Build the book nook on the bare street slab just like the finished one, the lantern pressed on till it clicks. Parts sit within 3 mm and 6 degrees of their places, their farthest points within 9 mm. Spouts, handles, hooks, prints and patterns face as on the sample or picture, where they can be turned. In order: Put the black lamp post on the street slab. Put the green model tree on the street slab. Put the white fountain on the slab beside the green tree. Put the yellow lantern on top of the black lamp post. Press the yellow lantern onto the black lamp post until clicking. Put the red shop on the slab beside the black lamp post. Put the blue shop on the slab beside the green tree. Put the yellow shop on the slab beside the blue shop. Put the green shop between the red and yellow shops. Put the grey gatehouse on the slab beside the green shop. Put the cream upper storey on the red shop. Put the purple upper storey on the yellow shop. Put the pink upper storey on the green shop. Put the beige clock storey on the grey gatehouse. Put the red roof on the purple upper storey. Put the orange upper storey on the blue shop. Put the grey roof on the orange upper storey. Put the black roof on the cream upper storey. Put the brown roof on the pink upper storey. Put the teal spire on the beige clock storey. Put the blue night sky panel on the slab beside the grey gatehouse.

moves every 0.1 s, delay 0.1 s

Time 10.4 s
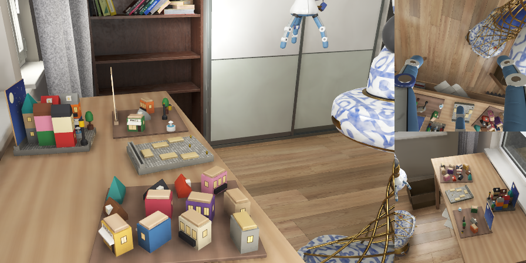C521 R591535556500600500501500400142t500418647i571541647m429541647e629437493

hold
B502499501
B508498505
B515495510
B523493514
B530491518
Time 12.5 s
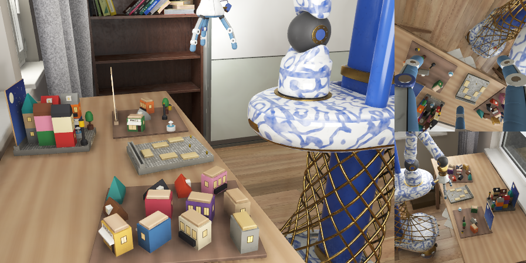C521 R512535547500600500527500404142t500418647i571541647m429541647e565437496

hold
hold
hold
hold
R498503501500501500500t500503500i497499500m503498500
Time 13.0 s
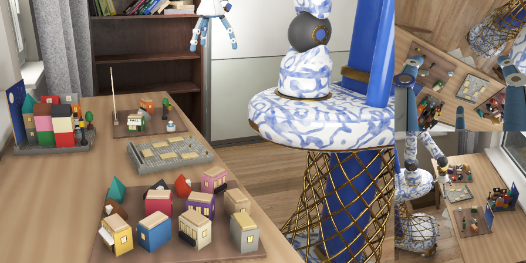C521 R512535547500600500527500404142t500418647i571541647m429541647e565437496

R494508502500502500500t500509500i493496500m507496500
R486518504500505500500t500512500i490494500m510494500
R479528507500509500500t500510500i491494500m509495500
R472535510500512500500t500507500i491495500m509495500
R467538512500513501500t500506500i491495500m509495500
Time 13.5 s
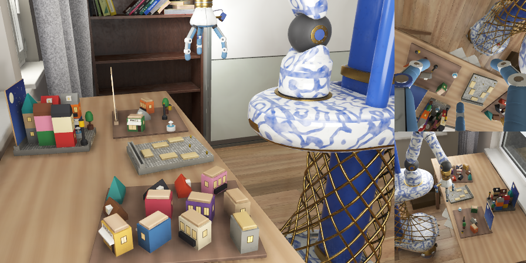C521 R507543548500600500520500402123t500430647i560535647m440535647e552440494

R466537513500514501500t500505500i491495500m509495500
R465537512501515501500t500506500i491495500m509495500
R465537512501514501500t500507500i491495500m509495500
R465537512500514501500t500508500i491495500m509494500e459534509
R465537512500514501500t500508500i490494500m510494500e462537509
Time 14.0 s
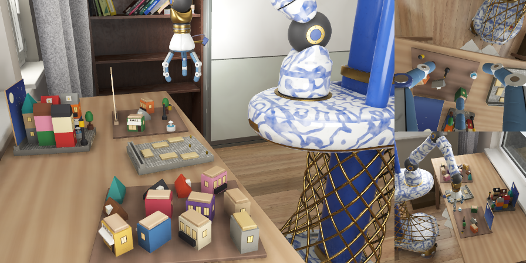C521 R487565556501600500491500400093t500441647i546526647m454526647e523455498

R465537512501514501500t500508500i490494500m510494500
R469535511501513501500t500508500i490494500m511494500
R475531509500511502500t500508500i489494500m511494500
R483522505500507502500t500511500i489494500m511494500
R491511503501503501500t500512499i489493499m512493499
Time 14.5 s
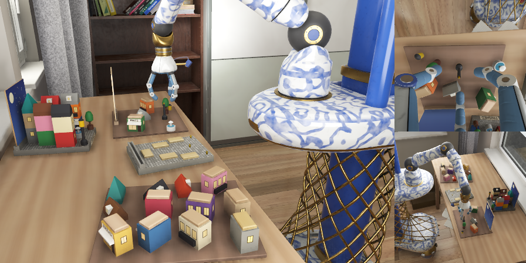C521 R471584562501600499469499405061t500454647i531518647m470517647e506475504

R496504500t500513499i489493499m512493499
Rt500513500i495497500m505497500
Rt500512500i496498500m504498500
Rt500512500i497498500
Rt500507497i488493495m512493495
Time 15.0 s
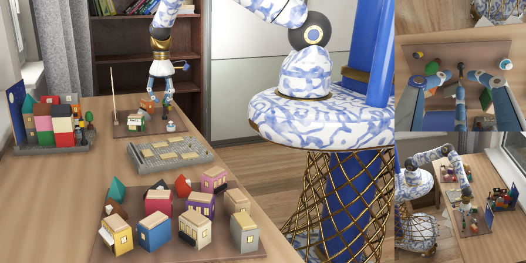C521 R469586562500600500468500405030t500475647i520511647m481511647e505477505

Rt500505500i498499500m502499500
Rt500502501
hold
hold
hold
hold
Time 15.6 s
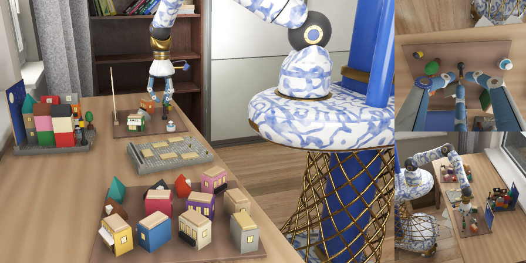C521 R469586562500600500468500405021t500481647i517510647m484509647e505477504

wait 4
R501505500
R502511499500501500500
R502516499
R501520499e494512502
R500520500e493513502
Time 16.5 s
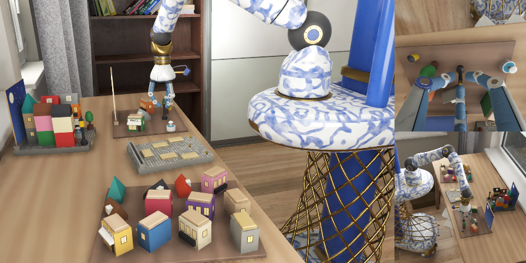C521 R470590562500600500467500406021t500481647i517510647m484509647e504479505

R500518500e495511503
R500513500e497507503
R500508500e498505502
R500503500
hold
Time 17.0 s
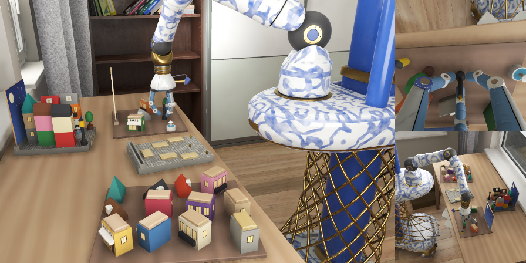C521 R470599562500600500467500406022t500481647i517510647m484509647e501484507

hold
Rt500509500i492495500m508496500
hold
Ri493496500
hold
Ri497499499m502498499
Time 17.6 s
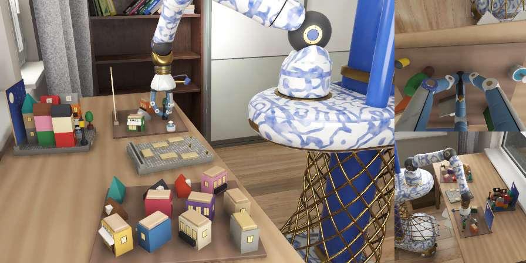C521 R470599562500600500467500406007t500489647i510506647m490506647e501485507

Rt500502499i496498499m503497499
Rt500503499i495498498m504496499
Rt500504498i494498497m505496498
Rt500505498i494498497m506496497
Rt500506497i494497496m507497496
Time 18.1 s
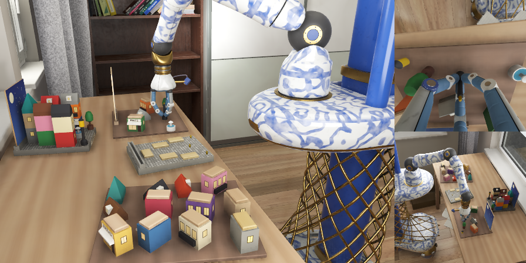C521 R470599562500600500467500406005t500489647i509505647m490505648e501485507

hold
hold
R500494500
R501487498
R505477490500503500500
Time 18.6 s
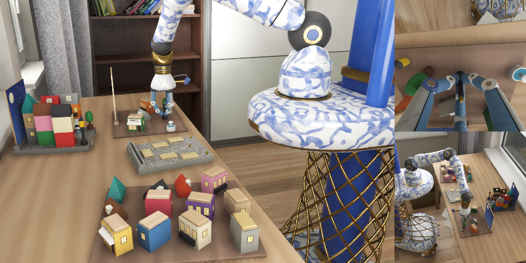C521 R470598562500600500467500406004t500490647i509505647m491505647e501484506

R509470481500506500500
R515476467500509500500e513473470
R520488456500513499500e513476465
R523495449500515499500e515478464
R524498447499516500500e516481464
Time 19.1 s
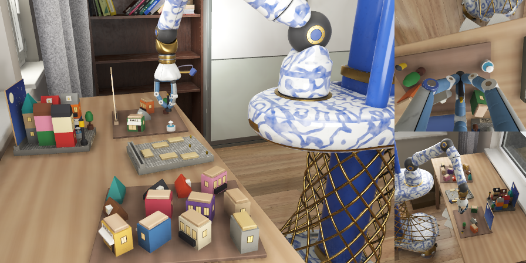C521 R476587548499600501454500411004t500490647i509505647m491505647e508471494

R525500447499516500500
R525501447500516499500
R525500445500516499500
R524500446499515499500e523488466
R525500446499515499500e524490467
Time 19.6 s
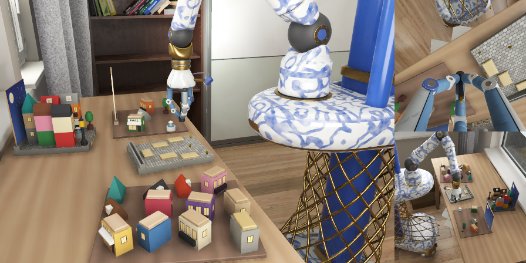C521 R489587518499600501430500429004t500490647i509505647m491505647e519461475

R525500446499516499500e526490469
R525500447499516499500e528491470
R523501449500515500500e529494472
R521504454500513500500e524497476
R518508462499511499500e516501480
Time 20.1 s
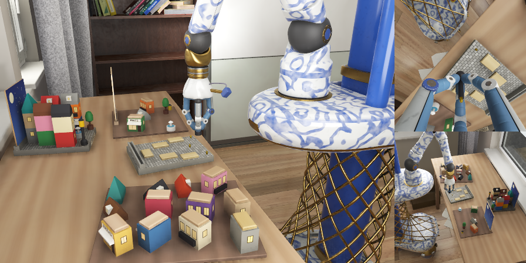C521 R502587489499600501412500452004t500490647i509505647m491505647e534456458

R511510475499507499500
R505509487499504500500
R502505496
hold
hold
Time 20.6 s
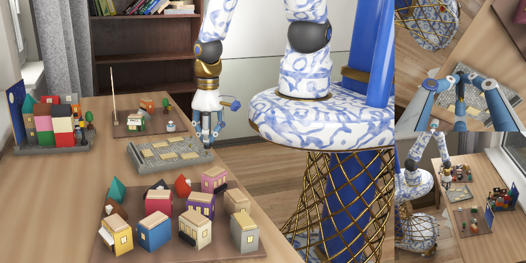C521 R507591477499600500407500464004t500490647i509505647m491505647e538457452

R500500500
hold
R499502500500500501500
R499504501499500502500
R499505502499500502500
R500505501500500502500
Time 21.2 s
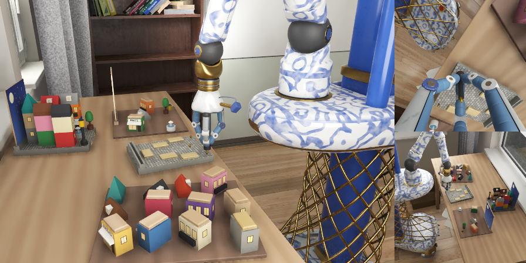C521 R507592477498600499407498464004t500490647i509505647m491505647e536457453

R500505500
R500505500
R500505500
R500504500
R500504500
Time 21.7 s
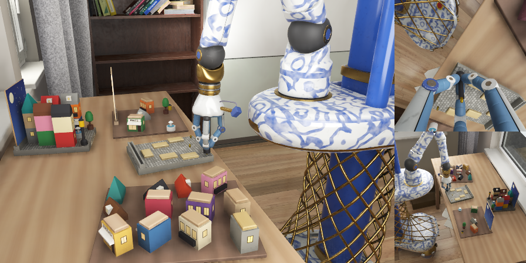C521 R507595477496600500407496464004t500490647i509505647m491505647e533458454

R500505500t500499500i499499500m501499499
R500506500m502499499
R500505500i498498500
R500504500t500501500i497498500m504498498
Rt500503500i496498500m505498498
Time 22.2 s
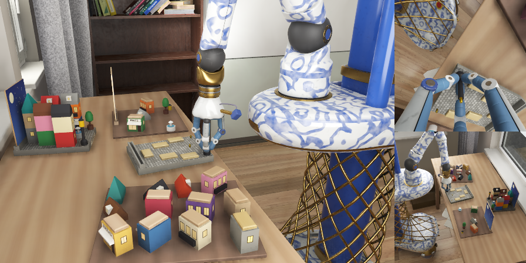C521 R507597477496600499407496464006t500489647i510505647m490505647e532459454

Rt500504500i494497499m506498499
hold
R500504500t500489500i510506500m491505500
Rt500489497i509505499
Rt500489497m491504499
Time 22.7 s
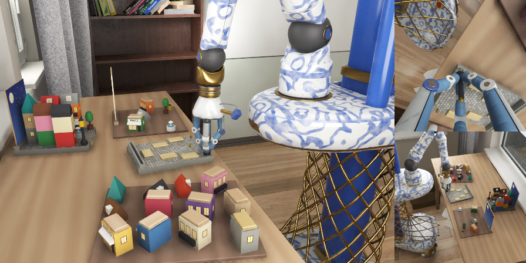C521 R507597477496600499407496464007t500488647i510506648m490506647e532459454

Rt500487498i510505499m491505499
Rt500492501i507504499m492505500
Rt500497502i504503500m495503501
Ri501501500
Rm500500501
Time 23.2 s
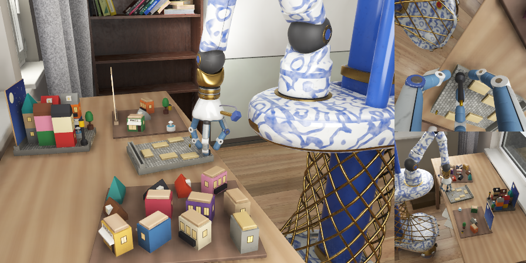C521 R507598477496600500407496464038t500472646i523513647m477513646e531460454

Rt500501500
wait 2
R500494500
R500486500
R500473501
R499463503
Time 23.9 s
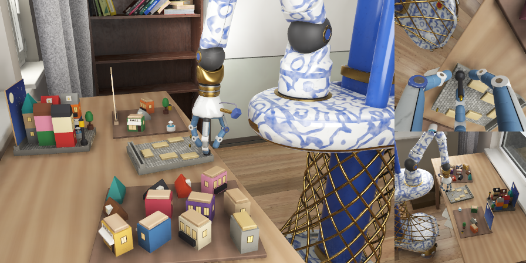C521 R507596477496600499407496464037t500473647i523513647m477513647e533458455

R496465510
R493475520500501499500e514490505
R486487534500502499500e493499508
R481495546500503499500e476505514
R479499554501503499500e467509517
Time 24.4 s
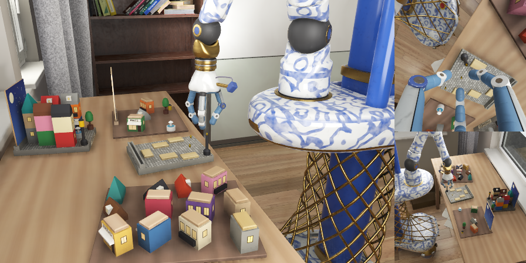C521 R505580483497600499407496464037t500473647i523513647m477513647e543450459

R479500556501503500500e466512519
R479501556501503500500
R478500556501503500500
R478500556501503500500
R479500556500503500500e470520526
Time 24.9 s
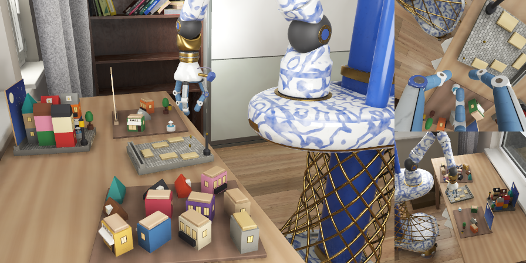C521 R492580516498600500405498470037t500473647i523513647m477513647e525457471

R479500556500503500500
R478500557501503500500
R479500556501503500500
R478500555501503500500e479525533
R478500555501503500500e481527534
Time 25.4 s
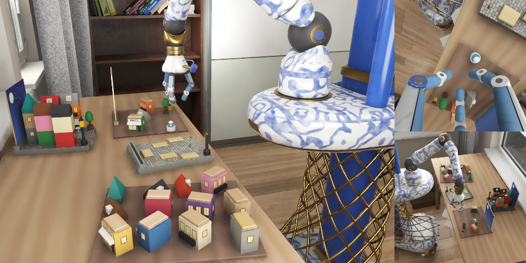C521 R481580548499600500403499476037t500473647i523513647m477513647e510469488

R479501555501503501500e484528538
R481506550501503501500
R484511540
R489512526500501501500
R494511513500501501500
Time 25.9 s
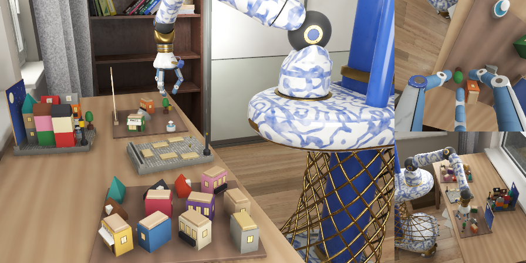C521 R471582575501600500402501480037t500473647i523513647m477513647e502484508

R497506504
hold
hold
hold
hold
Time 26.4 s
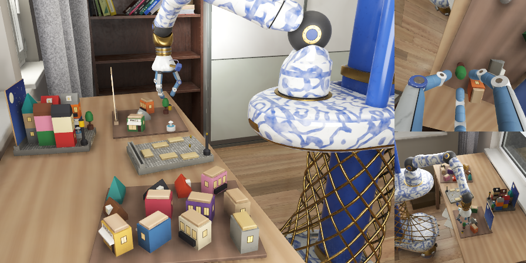C521 R470585579500600500402500481037t500473647i523513647m477513647e501488512

R500506499
R500513499501500500500
R500521499
R500526499
R500525500e495516502
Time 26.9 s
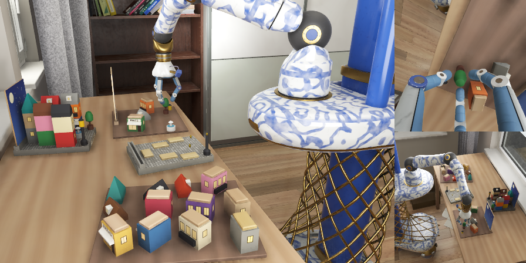C521 R469592578500600501402500481037t500473647i523513647m477513647e500490512

R501522500
R500516500
R500511500
hold
hold
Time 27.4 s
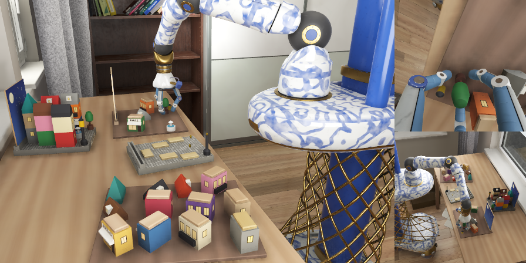C521 R469601578500600501402500481037t500473647i523513647m477513647e498497514

R500500500
hold
Rt500510500i492495500m508496500
Rt500511500i490494500m510495500
hold
hold
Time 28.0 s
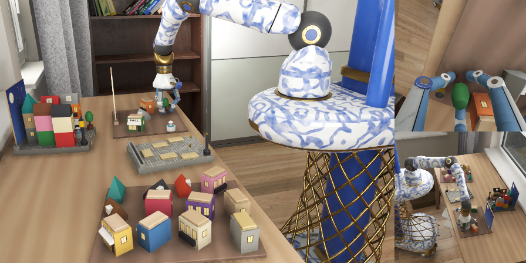C521 R469602578500600501402500481020t500482647i516509647m484510647e498497514

Rt500502500i497499499m503498499
Rt500503499i496498498m504497498
Rt500505499i494498497m506496497
Rt500505498i493497496m507495496
Rt500506498i492497496m509495496
Rt500506497i492496496m510495495
